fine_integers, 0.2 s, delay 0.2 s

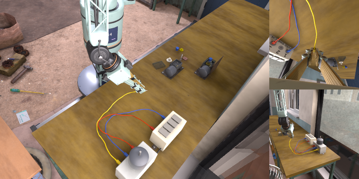R 661 -27 91, 17 61 -77, -96 28 1, 11. Base. Camera 1215 -423 885, -54 35 -77, 43 90 11
66053,-2706,9074,-15203,20383,5498,1102,0,0,0

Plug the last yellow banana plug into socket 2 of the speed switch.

70763,-3294,8898,-11734,22149,4200,32,3,-5,-2
